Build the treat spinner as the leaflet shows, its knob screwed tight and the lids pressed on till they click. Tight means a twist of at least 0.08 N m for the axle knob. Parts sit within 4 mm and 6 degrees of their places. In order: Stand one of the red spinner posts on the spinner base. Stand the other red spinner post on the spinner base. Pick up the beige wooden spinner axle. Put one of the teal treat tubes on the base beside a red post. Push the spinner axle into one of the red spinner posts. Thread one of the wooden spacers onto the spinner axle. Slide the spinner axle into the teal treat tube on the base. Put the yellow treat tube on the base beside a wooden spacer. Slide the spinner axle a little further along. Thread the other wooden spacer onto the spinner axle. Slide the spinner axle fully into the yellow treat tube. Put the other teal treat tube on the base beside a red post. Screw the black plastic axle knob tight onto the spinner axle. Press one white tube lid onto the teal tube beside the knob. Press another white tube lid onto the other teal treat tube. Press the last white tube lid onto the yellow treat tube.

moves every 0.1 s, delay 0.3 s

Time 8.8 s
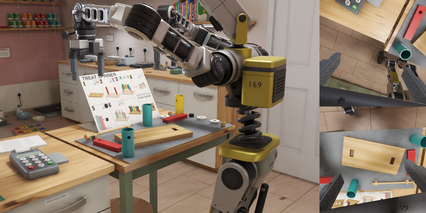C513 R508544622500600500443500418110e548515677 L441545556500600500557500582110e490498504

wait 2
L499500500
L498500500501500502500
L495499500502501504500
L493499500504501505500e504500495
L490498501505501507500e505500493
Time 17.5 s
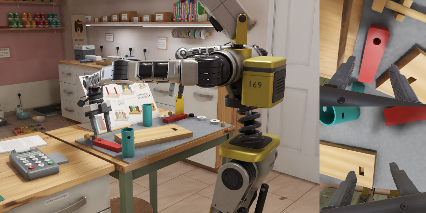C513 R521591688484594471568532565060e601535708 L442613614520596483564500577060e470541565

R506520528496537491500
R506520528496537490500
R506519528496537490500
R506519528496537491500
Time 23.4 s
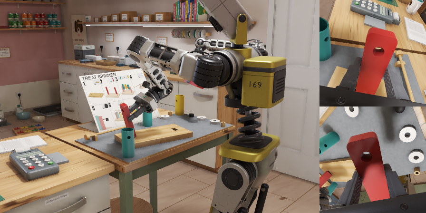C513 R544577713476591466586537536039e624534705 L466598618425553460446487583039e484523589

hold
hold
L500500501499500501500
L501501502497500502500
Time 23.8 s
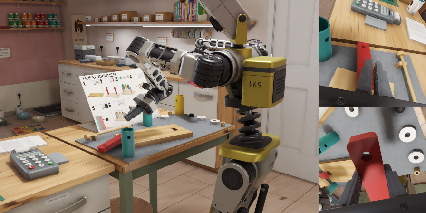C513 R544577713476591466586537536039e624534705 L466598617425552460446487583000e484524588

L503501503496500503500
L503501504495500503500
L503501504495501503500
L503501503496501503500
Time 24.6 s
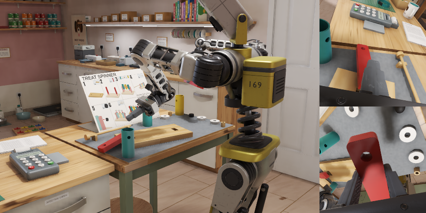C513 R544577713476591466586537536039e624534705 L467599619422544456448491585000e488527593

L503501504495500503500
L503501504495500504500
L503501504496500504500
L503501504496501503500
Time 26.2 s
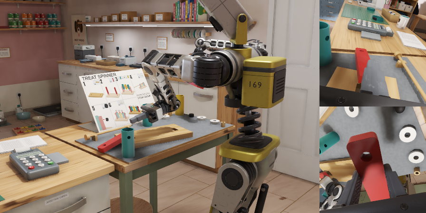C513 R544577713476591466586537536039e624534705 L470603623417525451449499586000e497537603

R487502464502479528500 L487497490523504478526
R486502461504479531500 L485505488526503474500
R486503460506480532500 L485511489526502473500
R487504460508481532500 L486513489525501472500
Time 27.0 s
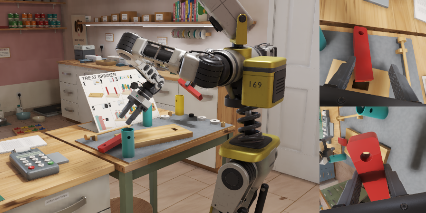C513 R535579689442567453523568569039e638538700 L462601617442579482449481584060e474519569

R491506473511493525500 L491508492515499478500
R493506475510494523500 L492507493513500480500
R494507478509495521500 L493506493512500481500
R494507481510496519500 L493506494511500483500
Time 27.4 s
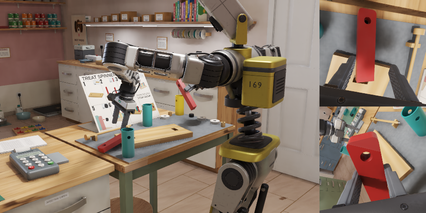C513 R530581673426544449479556580039e641540698 L457606613478597512440477577060e467526539

R494507482510497519500 L494505494510500484500
R495508482510498519500 L495505494510500483500
R495510483510500519500e494523500 L494505493509500482500
R495512485511500520500e492528499 L494505493509500482500
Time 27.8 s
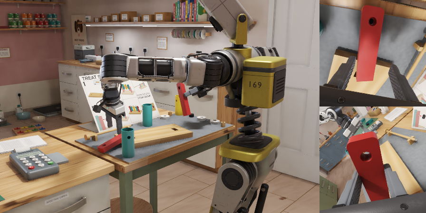C513 R527584663418526449458535584039e639542700 L454609610505595530434481573060e468533527

R495514485512501521500 L494504493510501481500
R496513489511501519500 L493505492511501477500
R498512494509502515500e497526493 L491505491512501472500
R500510498506501510500 L492504491511502474500
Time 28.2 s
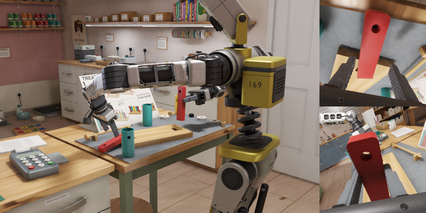C513 R525588656414510450451510586039e635551700 L452611607528586543430488570060e469541523

L494502494509502480500
R500500500 L497500497505501489500
L499500499502500496500
hold
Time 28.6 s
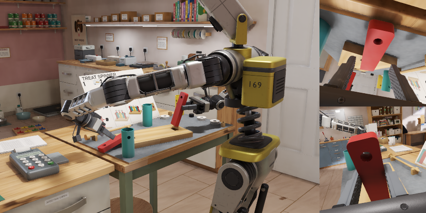C513 R524594653412497452453488587039e633561698 L448613603557561555429502571060e469553530

hold
L504504505
L509509509
L515513514
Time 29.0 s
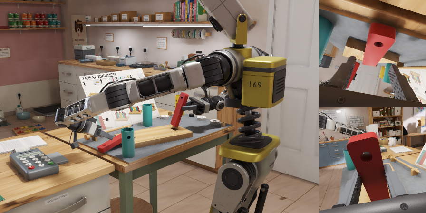C513 R524594653412497452452487587039e633561698 L448613603563552557430506571060e469557535

L517515516
L515513514
L511509509
L506504505
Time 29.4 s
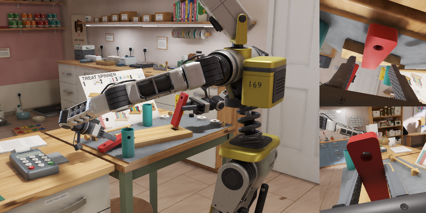C513 R524594653412497452452487587039e633561698 L451616606563553557430506571060e469558535

L502501502500501500500
hold
L499500500500500500460
L499500499500500500460
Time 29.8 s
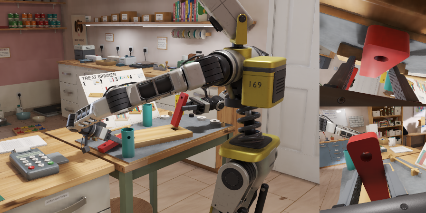C513 R524594653412497452452487587039e633561698 L456620611563553557430506571060e470560535

L500500499500500500460
L500500500500500500490
L500500500500500500490
L500500500500500500490
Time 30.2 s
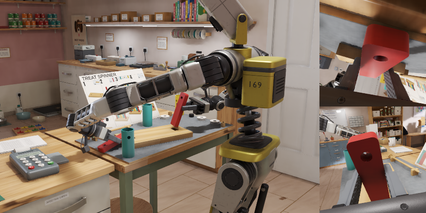C513 R524594653412497452452487587039e633561698 L456620611563553557431506572040e470560536

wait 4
L500488500499500502500e497487493
L500476500497500505500
L499473500493499514500
L498476500489499523500
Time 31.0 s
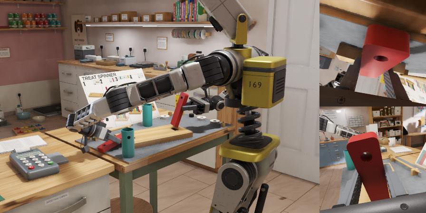C513 R524594653412497452452487587039e633561698 L456620611563553557431506572039e470560536

L499477501486500527500
L501478502485501527500
L505480504485501527500
L507482506485501527500
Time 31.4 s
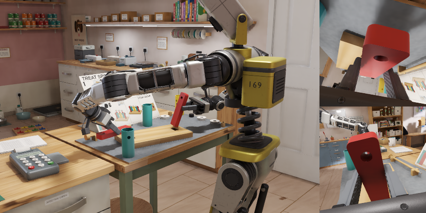C513 R524594653413497452452487587039e633561698 L455609611547573549430498571039e468547528

L510486509484502526500e500462523
L512490510483502525500e501464535
L514494511482501525500e503469544
L514497511482501525500
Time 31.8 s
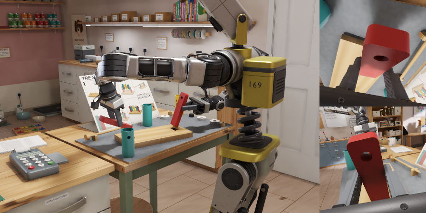C513 R524594653413497452452487587039e633561698 L458601613513595529434487574039e468532528

L515499511482501524500
L514501510482501523500
L511502508485501519500
L507501505489501513500
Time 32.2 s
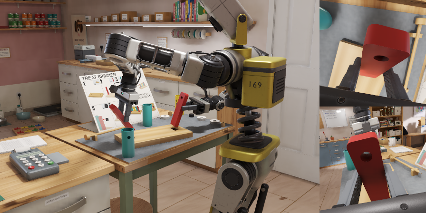C513 R524594653412497452452487587039e633561698 L463599617478597503442484580039e469518546

L504501502494500506500
hold
hold
hold
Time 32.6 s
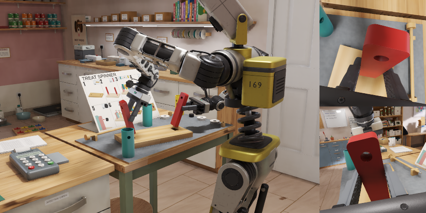C513 R524594653412497452452488587039e633561698 L468599620455588484446487583039e475515568

L500504499
L500508498
L500509498
L500508499
L500505499
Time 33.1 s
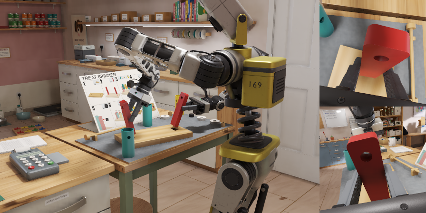C513 R524594653412497452452487587039e633561698 L468600620455588484446488583039e475515569

L500502498
L499501496
L499500496
L500499498497501503500
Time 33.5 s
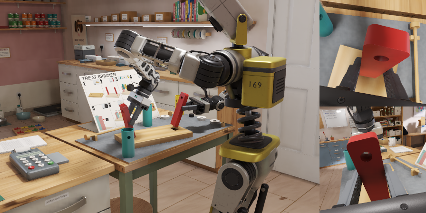C513 R524594653412497452452487587039e633561698 L467603620455588484446488583039e475517570

L502499501492501506500
L504500503488501508500
L505501505486501509500
L506502506486501510500
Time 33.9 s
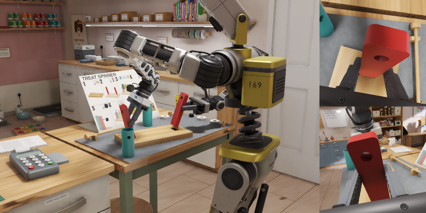C513 R524594653412497452452487587039e633561698 L468604619454587484447487584039e475517570

L506502506487500510500
L504503504491500506500
L502504502
hold
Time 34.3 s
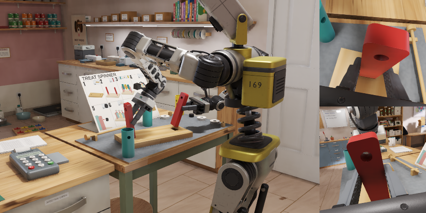C513 R524594653412497452452487587039e633561698 L470604622443577470449496586039e481519583

hold
hold
L501501500499500500500
L501503501
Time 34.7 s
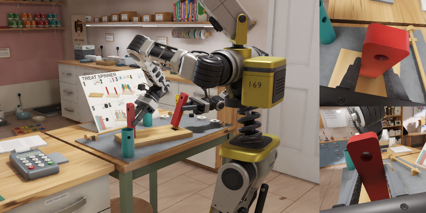C513 R524594653413497452452488587039e633561698 L470605623439571465449499586039e484522588

L501505502
L501506501
L500505501
L500505501
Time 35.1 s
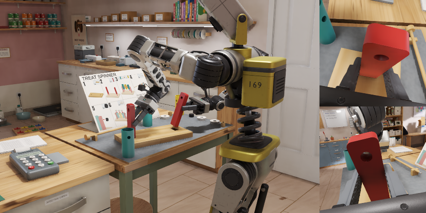C513 R524594653412497452452487587039e633561698 L471606623439570464449500586039e485523589

L501504501
hold
hold
hold
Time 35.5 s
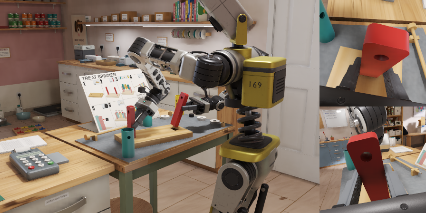C513 R524594653412497452452487587039e633561698 L471608623439570464449500586039e485524590

L500500500500500500500
hold
hold
hold
L500500500500500500517
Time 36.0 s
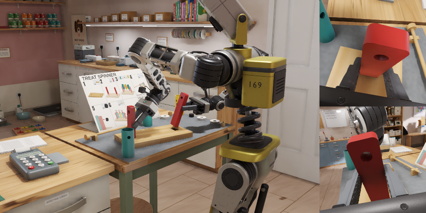C513 R524594653412497452452487587039e633561698 L471608623438570463449500586039e485525590

hold
hold
hold
hold
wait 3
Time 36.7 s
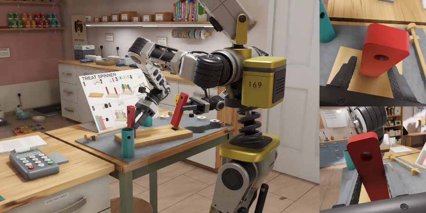C513 R524594653412497452452487587039e633561698 L471608623438570463449501586056e485525590

R500504499
R499507498
R499508498
R500507499
R501505500500501500500e503506496
R502503500e504505496
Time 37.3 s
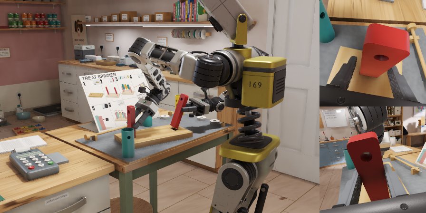C513 R524596653412496452452487587039e633562698 L471608623438570463449501586056e485525590

R504501499e504502497
R504500498e504500498
R500500498501499496500e503498499
R496500498501498490500
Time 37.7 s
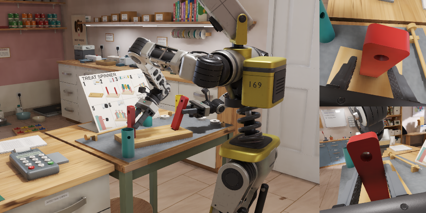C513 R525598652412496452453487587039e633565697 L471608623438570463449500586056e485525590

R492500497501498486500
R490501497501499484500
R489502497500499484500
R490503498500499484500
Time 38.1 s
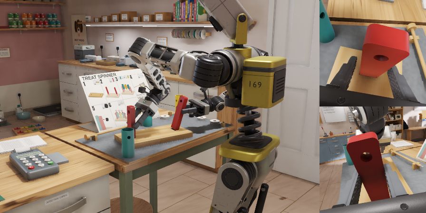C513 R524597652413504451451489587039e634564697 L471608623438570463449501586056e485525590

R492503499500500489500
R496503499
R499502500
hold
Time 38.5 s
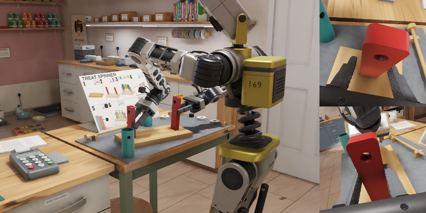C513 R519598651416524451449498586039e628558701 L471608623438570463449501586056e485525590

hold
hold
R499500499
R498502499499500500500
R498504500
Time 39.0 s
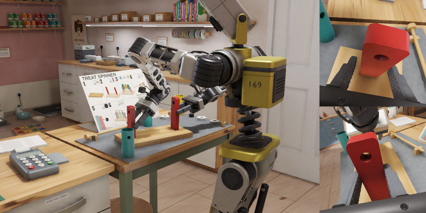C513 R518599651417526451449499586039e626557702 L471608623438570463449501586056e485525590

R498505500499500500500
R499505499
R499505499
R499505499
hold
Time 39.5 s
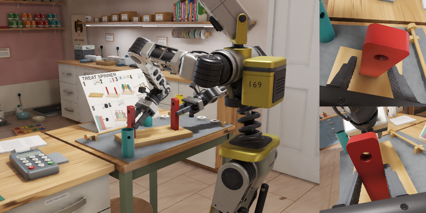C513 R518601651417526451449500586039e625558702 L471608623438570463449500586056e485525590

hold
R500500500500500500500
hold
hold
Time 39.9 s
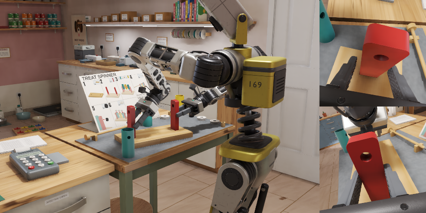C513 R518602651417526451449500586039e625559702 L471608623438570463449501586056e485525590

hold
hold
R500500500500500500517
hold
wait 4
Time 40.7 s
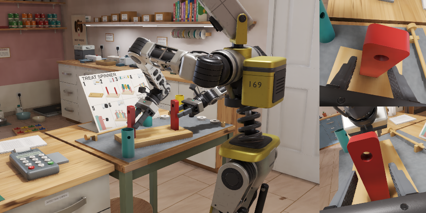C513 R518602651417526451449500586056e625559702 L471608623438570463449501586056e485525590

R512497507500500500514 L510490506501500499500
R521493514500500499500 L518482511
R516493520501500496500 L514485512504495495500
R504494523503501492500 L503494510507490491500
R496494526504502490500e498476505 L495498508508487488500
R492495525504503490500e493481505 L496499507508487488514
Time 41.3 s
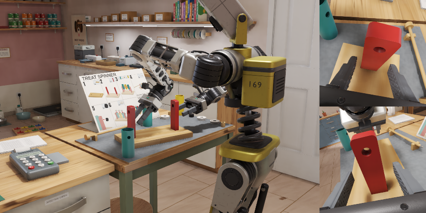C513 R523601655417527451449500586070e630555701 L476603626440571464449500586056e487522591

R486498523504503490500e483482508 L496499508508487489500
R480498522505503490500e474479510 L495500508509486489500
R478498523505503489500e470475509 L494501507509486489500e493503493
R472498528506504486500e460468508 L493500508510482487500e490509490
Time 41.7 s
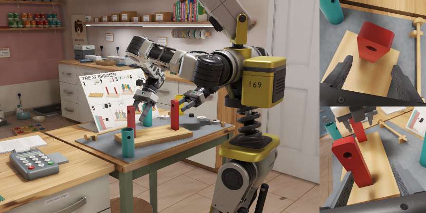C513 R521598665420541456452502588070e629545703 L474602630459584464434500575070e483523587

R465498534508505483500e449464506 L491498511512476483500
R458497538509506481500e441466501 L489498511513471481500
R457498538509506480500e442478497 L488498511512470482500
R464497531508506483500e451486494 L488497511511470482500
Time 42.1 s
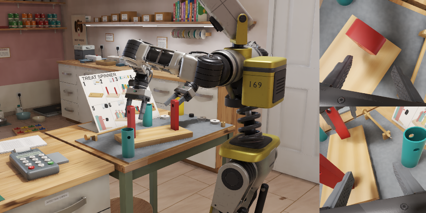C513 R510598676428559463456503590070e616535707 L472602634484594470417504556070e480525583

R474498522506505488500 L488496510510469482500
R485498512504503493500 L488495508509468483500
L487495506508468483500
L486494504507468483500
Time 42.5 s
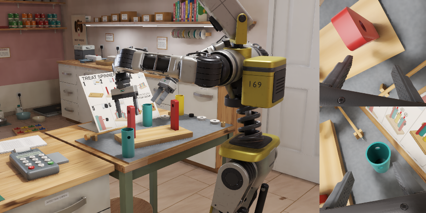C513 R494597690443579477464501593070e593525706 L467601638521597488404523517070e475532577

L486494502506468483500
L486494500505468482500
L486494498505468482500
L487494496504468482500
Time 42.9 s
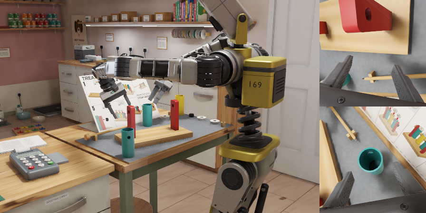C513 R491596692446582480466501594070e587523705 L461598641544588515415547477070e472538571

L488493494503468482500
L489493492502468482500
L490494490502468481500
L491495488501468480500e498503456
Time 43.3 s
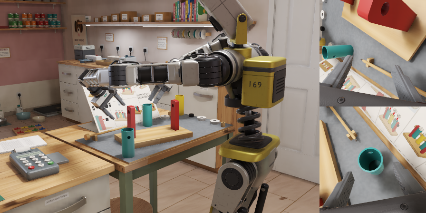C513 R491596692446582480466500594070e587523705 L455596639552573544449568447070e468543559

L491495487501469480500
L492494487500469480500
L494495486500469480500
L495496485500469480500
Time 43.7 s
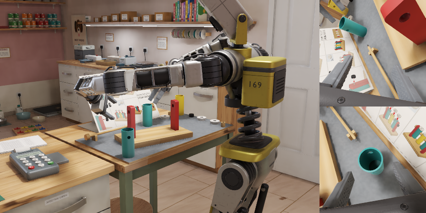C513 R491597692446582480466501594070e587523705 L451593635543558569499577436070e467546541

L495497484499469479500
L496498484499470479500
L497498484499470479500
L499498483499470479500
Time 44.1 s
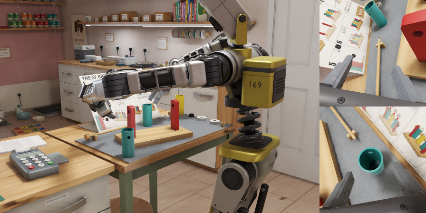C513 R491596692446582480466501594070e587523705 L448591629523548585550569447070e469546523

L500498482498470479500
L500499484498472479500
L501499486499474481500
L501500487499477483500
